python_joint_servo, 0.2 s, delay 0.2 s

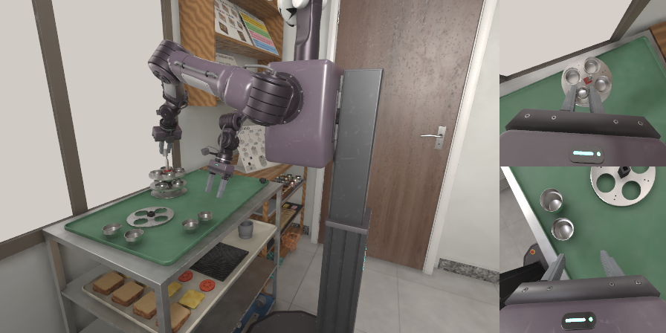R joints 95 30 -115 118 -47 -12 -78, 392 0 94, 13 34 -93, 94 -35 0, 68. L joints 109 2 -123 65 -44 10 -44, 684 -44 221, 45 -22 -87, -44 -90 0, 22. Torso joints 755. Base. Camera -169 769 464, 45 -85 -27, -88 -47 1
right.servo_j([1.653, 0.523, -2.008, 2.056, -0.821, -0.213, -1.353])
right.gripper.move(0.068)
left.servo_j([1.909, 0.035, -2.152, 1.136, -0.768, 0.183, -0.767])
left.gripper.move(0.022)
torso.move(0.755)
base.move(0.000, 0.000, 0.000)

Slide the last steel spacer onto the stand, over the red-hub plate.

right.servo_j([1.617, 0.271, -1.997, 1.866, -0.809, -0.069, -1.611])
left.servo_j([1.897, -0.022, -2.154, 1.044, -0.780, 0.224, -0.780])
left.gripper.move(0.013)
